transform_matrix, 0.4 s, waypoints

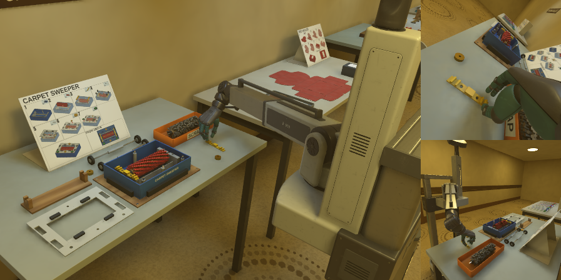R 705 -242 28, 0 0 -100, 11 99 0, 25, tips 15 27 122, 23 67 123, 7 68 123, -9 32 78, -19 32 70. Base. Camera -285 1101 912, 52 -71 -48, -78 -62 8
matrix: -0.993 0.114 0.000 0.705 0.114 0.993 -0.001 -0.242 0.000 -0.001 -1.000 0.028; gripper: 0.025; thumb: 0.015 0.027 0.122; index: 0.023 0.067 0.123; middle: 0.007 0.068 0.123; ring: -0.009 0.032 0.078; little: -0.019 0.032 0.070
base: 0.000 0.000 0.000

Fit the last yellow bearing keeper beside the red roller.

matrix: -0.994 0.114 0.001 0.706 0.114 0.994 -0.001 -0.241 -0.001 -0.001 -1.000 0.010; thumb: 0.015 0.028 0.122; middle: 0.007 0.068 0.122; ring: -0.009 0.031 0.078; little: -0.018 0.032 0.070
